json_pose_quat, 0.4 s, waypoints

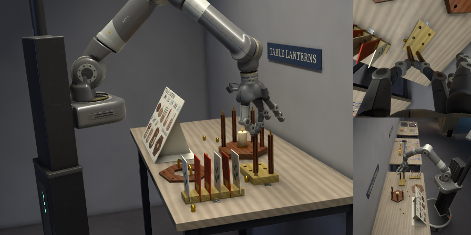R 493 -413 201, 12 2 -99, 97 20 12, 0, tips 0 -13 175, 30 112 167, 0 11 177, -30 112 167. Base. Camera -483 -1592 614, 48 85 -23, 86 -50 -6
{"arm": {"position": [0.493, -0.413, 0.201], "rotation": [0.040, 0.631, 0.773, 0.046], "gripper": 0.000, "thumb": [0.000, -0.013, 0.175], "index": [0.030, 0.112, 0.167], "middle": [0.000, 0.011, 0.177], "ring": [-0.030, 0.112, 0.167]}, "base": [0.000, 0.000, 0.000]}

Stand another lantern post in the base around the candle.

{"arm": {"position": [0.504, -0.382, 0.243], "rotation": [0.041, 0.627, 0.776, 0.046], "thumb": [0.000, 0.001, 0.168], "index": [0.030, 0.099, 0.175], "middle": [0.000, -0.014, 0.164], "ring": [-0.030, 0.100, 0.174]}, "base": [0.000, 0.000, -0.001]}
